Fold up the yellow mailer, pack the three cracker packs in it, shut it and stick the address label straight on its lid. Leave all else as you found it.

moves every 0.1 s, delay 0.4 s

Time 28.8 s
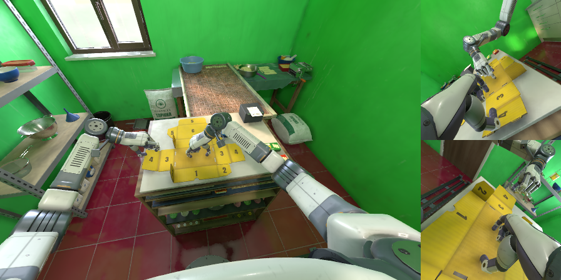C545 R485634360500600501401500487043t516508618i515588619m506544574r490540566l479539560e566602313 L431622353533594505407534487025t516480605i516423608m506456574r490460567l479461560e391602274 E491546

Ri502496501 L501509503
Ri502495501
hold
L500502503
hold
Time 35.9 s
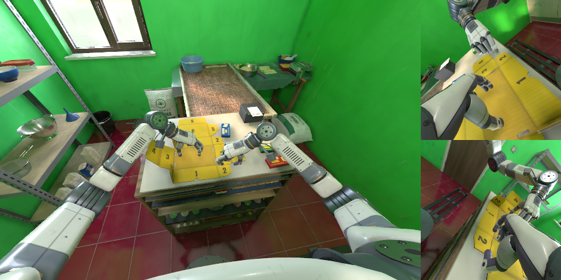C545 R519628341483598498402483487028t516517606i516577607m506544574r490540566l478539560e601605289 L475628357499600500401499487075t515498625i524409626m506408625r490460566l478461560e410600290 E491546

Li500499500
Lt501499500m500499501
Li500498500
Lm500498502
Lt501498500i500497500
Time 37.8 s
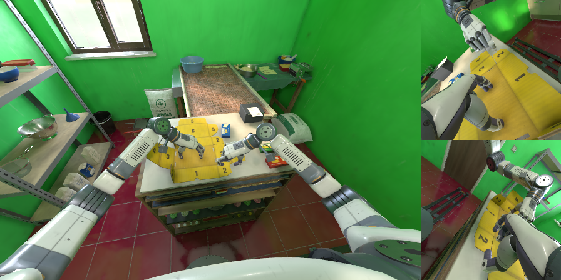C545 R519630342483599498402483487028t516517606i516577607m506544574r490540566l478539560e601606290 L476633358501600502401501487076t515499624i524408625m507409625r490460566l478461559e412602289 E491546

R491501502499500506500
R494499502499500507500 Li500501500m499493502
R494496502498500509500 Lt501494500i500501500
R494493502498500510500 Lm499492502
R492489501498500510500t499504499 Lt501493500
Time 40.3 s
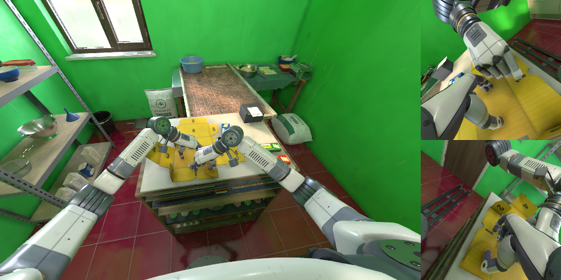C545 R491634338491600499401491487030t515516607i516577607m506544574r490540566l478539560e582610300 L476632358500600502401500487072t516496625i523408625m506410625r490460566l478461559e412602290 E491546

Rt501500500 Lt502502500
Rt501501500 Lt502503500m500483501
R504498503
R514479506499500502500 Lt502504500m500482501
R525466515499501503500
R531471531 Lt502505500
R532486545499501502500t499500500 Lm500482501
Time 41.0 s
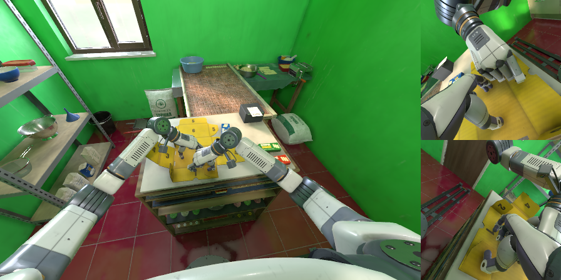C544 R490635339492600500401492487029t516516607i516577607m506544574r490540566l478539560e580610301 L476632358500600502401501487072t515496624i523408625m506410625r490460566l478461559e412602290 E491546

R530497554499500502500 Lt502506500m500481500
R526504555499500503500
R519512557 Lt501506500
R514519558499501502500
R511523558499501502500 Lt501500500i500502500m500496501
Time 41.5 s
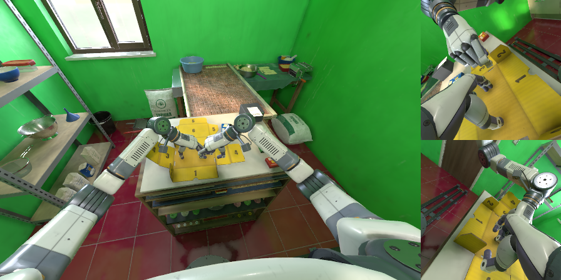C545 R502623351488599499401488488028t516517607i516577607m506544574r490540566l478539560e586604304 L476632358500600502401501486074t515497625i523408625m506408625r490460566l478461559e412602290 E491546

R509524553500501502500 Lt500491500i500505501m500507501r500500499l501500499
R505526540 Lt501479499i500511500m500515500r500500497l501500497
R500524525501501501500 Lt501469497i499515500m500520499
R494515512500501502500 Lt501471498i499514500m500517499r500500497l501500497
R491505505500500504500 Lt501479499i500509501m500511500r500500497
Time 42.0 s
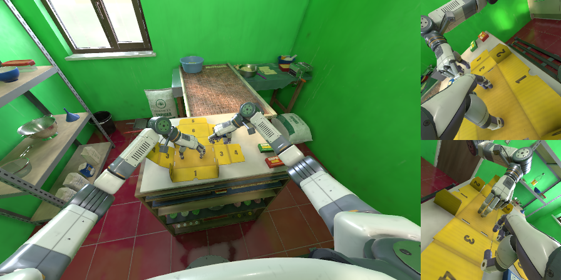C545 R511630377483599497402483489028t516517607i516577607m506544574r490540566l478539560e578598313 L476632358500600502401500487079t515498625i523408625m506400625r490460566l478461559e412602290 E491546

R492501502499500506500 Lt501493500i500505501m500499501l501499498
R494498502499500508500 Lt501502501i500502501m500495501r500500497l500500498
R494495502499500509500 Lt501507501i500500501m500494501l500500498
R493491501499499509500 Lt501508500i500498500m500495500r500499498l500500498
R491488501499499509500t499504498 Lt500509500i501496500m500496500l500499499
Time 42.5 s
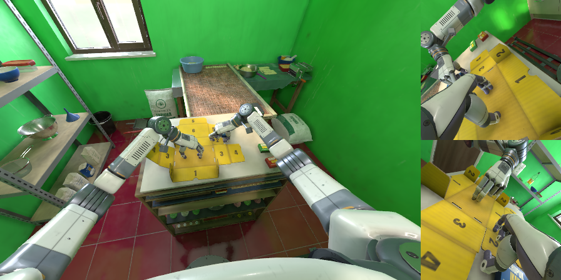C544 R510636386479598498403479489030t517516607i516577607m506544574r490540566l478539560e569594318 L476632358499600501401500487053t514483624i523412625m506419624r490460561l479461555e412602290 E491546

R488487501498499508500 Lt500509500r499498500l500499500
R485486500498500507500t499504498 Lt500509500i501494500m500497500r499499502l500500502
R483486500499500505500t500504498 Lt499509500r500500503l500500503
R480488499 Li500495500r500501503l500501503
R481490500t501499500 Lm500498501r500501503
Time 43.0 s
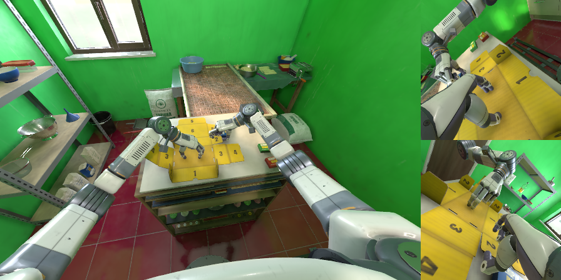C545 R508631386465594497407465490030t516515607i516577607m506544574r490540566l478539560e569595317 L476632358500600501401500487058t516486624i523416625m506412625r490459558l479460553e412602290 E491546

R479492500 Ll501501502
R478496500499500499500 Lr500500502
R478503501500500496500 Lt500504501
R478509501501500491500t500499500 Lr500500501l500500501
R478513500501500486500 Lt500503500r500500501
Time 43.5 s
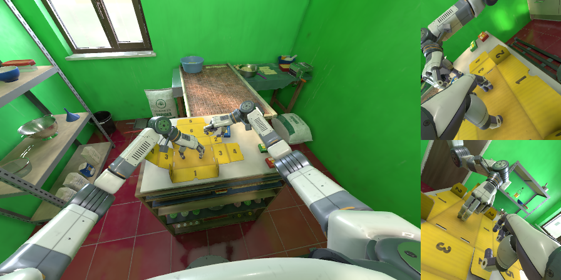C545 R501624384460592496409460490027t516519606i516577607m506544574r490540566l478539560e567596317 L476632358500600501401500487068t515493624i523411625m506410624r490460562l478461556e412602290 E491546

R479516500501500484500e487490508
R480520501502500482500
R483521502502500484500
R486519502501500490500
R491516502500500495500
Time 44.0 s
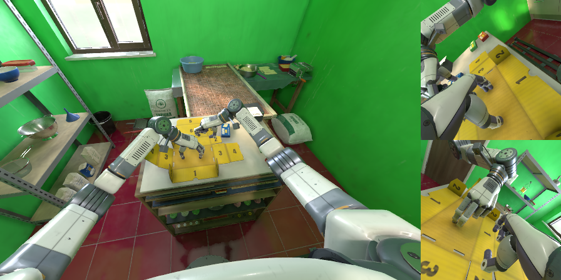C545 R490626383473596497404473489028t516517606i516577607m506544574r490540566l478539560e561594319 L476632358500600501401500487069t515495625i523412625m506410625r490460564l478461558e412602290 E491546

R494513502 Lr500500501
R497510502
hold
hold
hold
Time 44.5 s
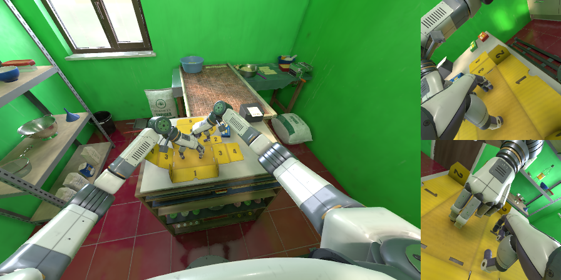C545 R484634383492600499401491489028t516517606i516577607m506544574r490540566l478539560e554591321 L476632358500600501401500487069t515495624i523412625m506410625r490460564l478461558e412602290 E491546

hold
hold
R499503503
hold
R499503503
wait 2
R511487506500500502500
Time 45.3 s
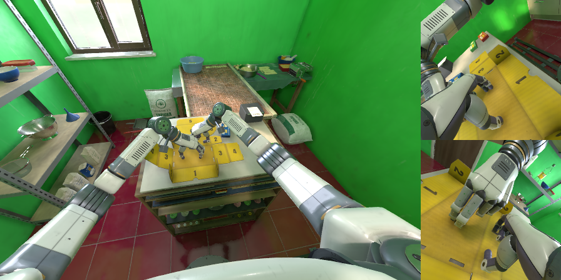C545 R484635383491600499401491489028t516517606i516577607m506544574r490540566l478539560e553591321 L476632358500600501401500487069t515495624i523412625m506410625r490460565l478461558e412602290 E491546

R525474509499499503500
R541476512499499504500
R547492511499498504500
R549509510499498504500
R543519509499498504500
R529527506
R513528504499499501500
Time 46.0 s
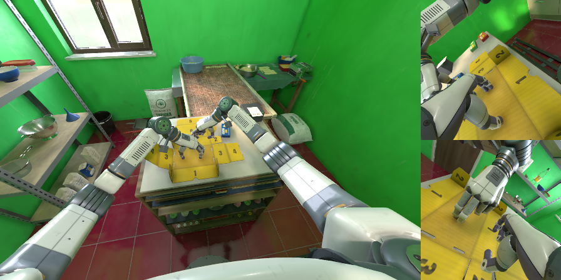C545 R492628385488599499401488488028t516517606i516577607m506544574r490540566l478539560e559590322 L476632358500600501401500487069t515495624i523412625m506410625r490460565l478461558e412602290 E491546

R497519502499499502500
R490508502499500504500
R491502502499500506500
R494500502498500507500
R494497502498500508500
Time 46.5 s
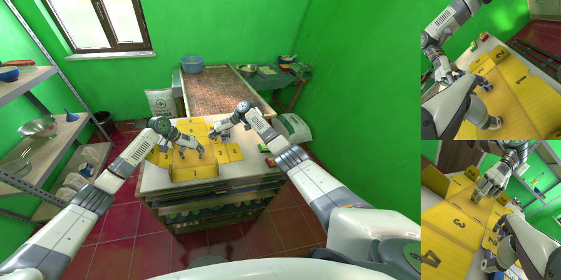C545 R509635387483598498403483486028t516517606i516577607m506544574r490540566l478539560e566592320 L476632358500600501401500487069t515495624i523412625m506410625r490460565l478461558e412602290 E491546

R494493501498500509500t499501500
R492489501498500510500
R490487501498500509500t499502499
R486486500498500507500t499503499
R482486500499499505500
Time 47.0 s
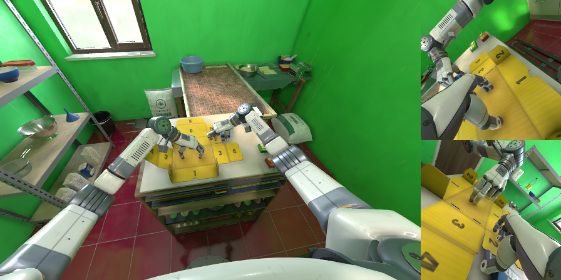C545 R507635387473596496405473486030t517515607i516577607m506544574r490540566l478539560e565592320 L476632358500600501401500487069t515495624i523412625m506411625r490460565l478461558e411602290 E491546

R479488499499499504500t499504499
R481488500
R480491500e496498502
R478494500500500499500
R477500500500500496500t501500500
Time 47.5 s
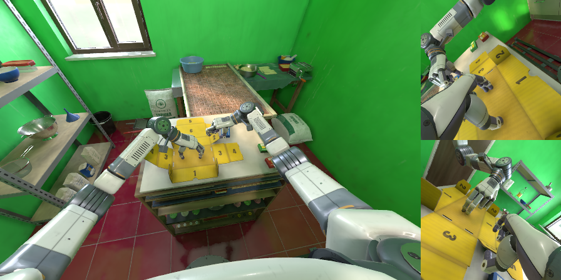C545 R503628386461592495409461486029t516517607i516577607m506544574r490540566l478539560e564593319 L476632358500600501401500487069t515495624i523412625m506411625r490460565l478461558e411602290 E491546

R478507499501500492500
R478513499502500487500
R479516500502500484500
R479518500502500483500t501499500
R481521500502500484500t500499500
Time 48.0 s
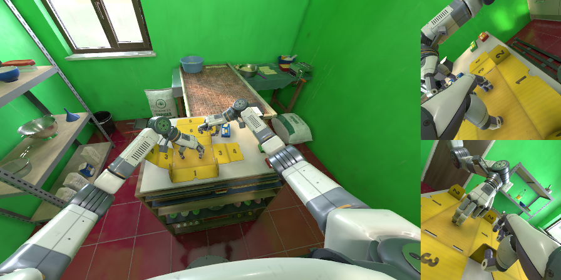C545 R493623385461592494409461486027t515518606i516577607m506544574r490540566l478539560e562592320 L476632358500600501401500487069t515495624i523412625m506410625r490460565l478461558e412602290 E491546

R485520501502500488500t500499500
R490518501501500493500
R494514502
R496512502
hold
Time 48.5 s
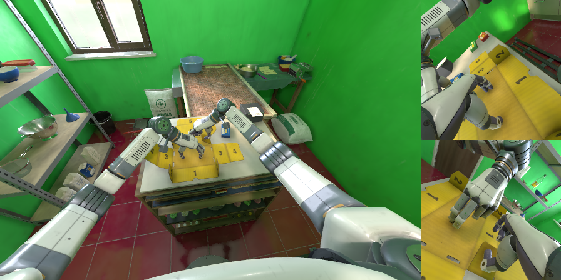C545 R484630383485599498402485485028t517517606i516577607m506544574r490540566l478539560e554590322 L476632358500600501401500487069t515495624i523412625m506410625r490460565l478461558e412602290 E491546

hold
R511488500499500501500
R525472497499500502500t499500500
R541469494499500503500
R550480491499500503500
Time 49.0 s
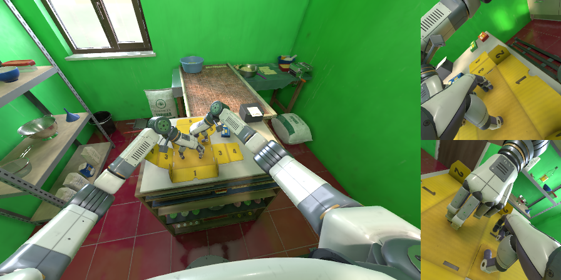C544 R481635383492600500401492485029t517517607i516577607m506544574r490540566l478539560e550589322 L476632358500600501401500487069t515495624i523412625m506410625r490460565l478461558e412602290 E491546

R554492491498500503500e549508487
R556500491
R554510489498500502500
R553518488499500503500
R551523487499500503500
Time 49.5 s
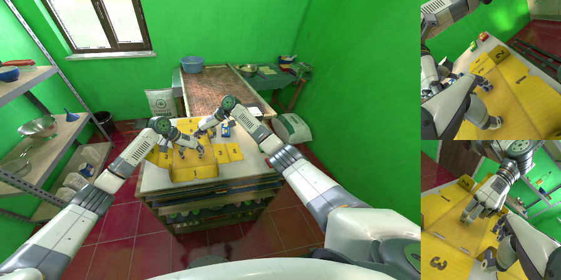C545 R495624380489599499402489485028t516517607i516577607m506544574r490540566l478539560e565592320 L476632358500600501401500487069t515495624i523412625m506410625r490460565l478461558e412602290 E491546

R549524488499500502500
R537526490
R522526494499500501500
R504518498499500503500
R494508501499500504500
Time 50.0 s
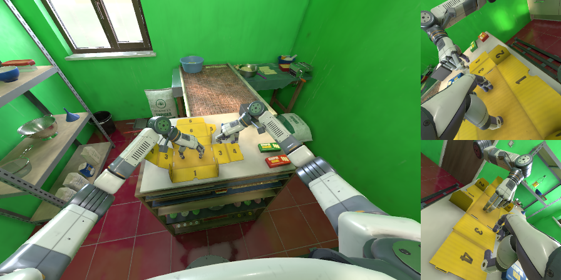C545 R522628373484599499402484485028t516517607i516577607m506544574r490540566l478539560e587597310 L476632358500600501401500487069t515495624i523412625m506410625r490460565l478461558e412602290 E491546

R492502501498499505500t501500500
R493500501498499507500
R493496501498500509500
R493491501498500510500
R491487501498499508500t501504499
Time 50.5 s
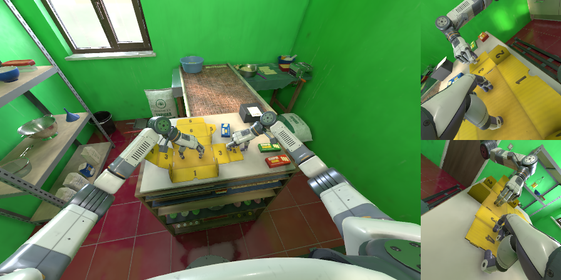C544 R532636369480598498403480486029t515516607i516577607m506544574r490540566l478539560e593600303 L476632358500600501401500487069t515495624i523412625m506410625r490460565l478461558e412602290 E491546

R488485500498499505500t501505498
R484484500
R480484499t501507497
R477486498
R477490498t500506497
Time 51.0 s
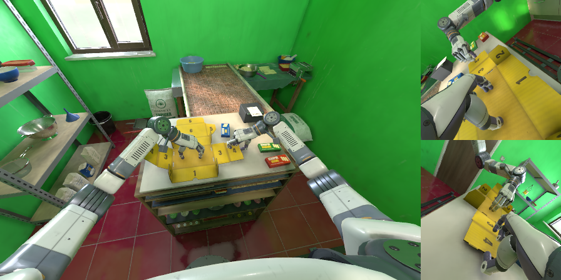C545 R530632368468595496406468486032t516513608i516577607m506544574r490540566l478539560e592601302 L476632358500600501401500487069t515496624i523413625m506411625r490460565l478461558e411602290 E491546

R493496501t500504498
R514502506499500500500t500499500
R527519508500500496500t500497501
R523537506501500492500t500496502e507498496
R512538505501500493500t499497501
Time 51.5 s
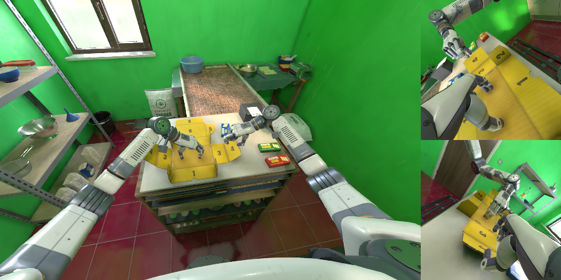C544 R524623367467594495407467486026t517520606i516577607m506544574r490540566l478539560e591600304 L476632358501600501401501487072t515498624i523412625m506411625r490460565l478461558e411602290 E491546

R503525504
R499512503
hold
hold
R491503502
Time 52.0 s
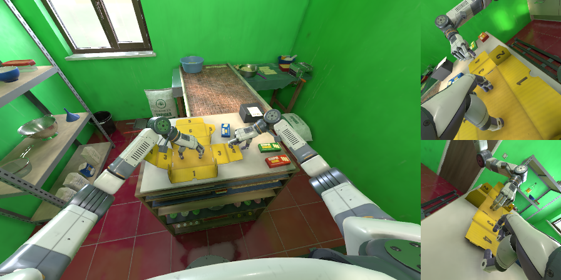C545 R533633369474596496405474486028t516517607i516577607m506544574r490540566l478539560e594600303 L476633358501600501401501487072t515498624i523412625m506410625r490460565l478461558e412602290 E491546

R482500500499500501500
R477484499498500506500
R477468499498500512500t500501500
R474464499498500513500t500504499
R474471498498499510500t500505499
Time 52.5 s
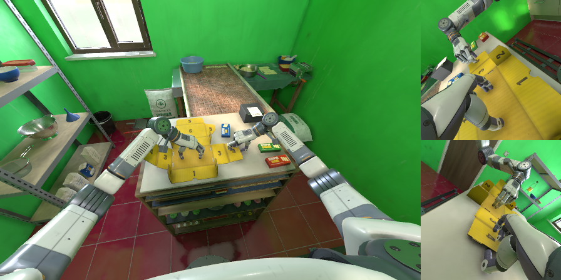C545 R531635369474596497405474486029t516517607i516577607m506544574r490540566l478539560e593601303 L476633358501600501401501487072t515498624i523412625m506410625r490460565l478461558e412602290 E491546

R483474501498500507500t500503499
R484475501498500507500
R474473499499500506500
R462471497
R453476496500500499500
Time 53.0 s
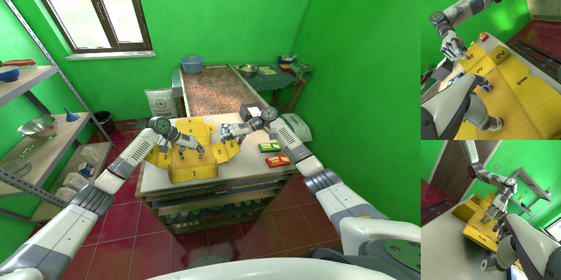C545 R521621367460591494410459486029t516517607i516577607m506544574r490540566l478539560e591602304 L476633358501600501401501487072t515498624i523412625m506410625r490460565l478461558e412602290 E491546

R449485496500500494500
R449496496501500489500t500500499
R456500497502500486500t500499500
R473491499502500490500
R489478502t500499500
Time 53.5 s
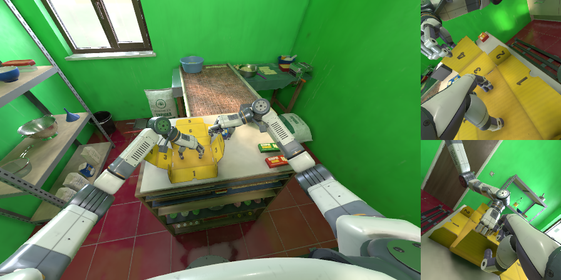C545 R504608364456589494412455487027t516518606i516577607m506544574r490540566l478539560e585601307 L476633358501600501401501487072t515498624i523412625m506410625r490460565l478461558e412602290 E491546

R499480503e501488508
R501493503499500500500
hold
R500503504
hold
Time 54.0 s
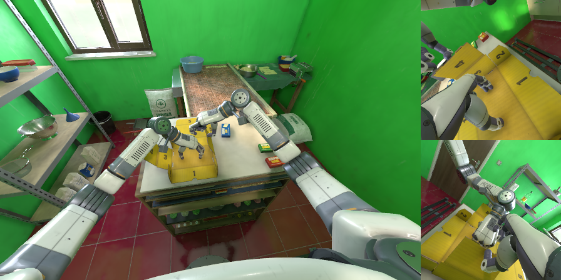C545 R490601362469595496406469486028t516517606i516577607m506544574r490540566l478539560e575596315 L476633358501600501401501487072t515498624i523412625m506410625r490460565l478461558e412602290 E491546

hold
Rt500499501i500501502
Rt501495508i500507510m499501511
Rt503486515i502517516m499510532
Rt498477515i504525513m499539547
Rt497478509i506518506m501559537
Rt498486502i504506501m501543517
